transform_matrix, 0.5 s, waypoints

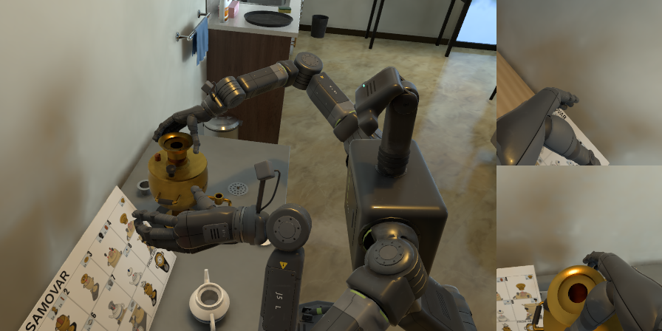R 602 -153 316, 20 64 -74, 94 -34 -3, 96, tips 16 -23 117, 21 117 117, 4 118 119, -12 118 115, -28 114 95. L 491 243 465, 73 -64 -24, -66 -75 -1, 96, tips 15 12 123, 21 -106 124, 4 -106 125, -13 -107 122, -28 -104 102. Base. Camera 317 711 921, 6 -80 -60, -99 -12 6
right matrix: 0.269 0.942 0.203 0.602 0.688 -0.335 0.644 -0.153 0.674 -0.034 -0.738 0.316; gripper: 0.096; thumb: 0.016 -0.023 0.117; index: 0.021 0.117 0.117; middle: 0.004 0.118 0.119; ring: -0.012 0.118 0.115; little: -0.028 0.114 0.095
left matrix: 0.175 -0.657 0.734 0.491 -0.160 -0.754 -0.637 0.243 0.971 -0.006 -0.238 0.465; gripper: 0.096; thumb: 0.015 0.012 0.123; index: 0.021 -0.106 0.124; middle: 0.004 -0.106 0.125; ring: -0.013 -0.107 0.122; little: -0.028 -0.104 0.102
base: 0.000 0.000 0.000

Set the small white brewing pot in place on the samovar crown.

right matrix: 0.269 0.941 0.203 0.587 0.687 -0.336 0.644 -0.201 0.675 -0.034 -0.737 0.376; index: 0.021 0.118 0.117; middle: 0.004 0.117 0.120; ring: -0.012 0.117 0.115
left matrix: 0.175 -0.657 0.734 0.490 -0.159 -0.754 -0.637 0.242 0.972 -0.005 -0.237 0.469
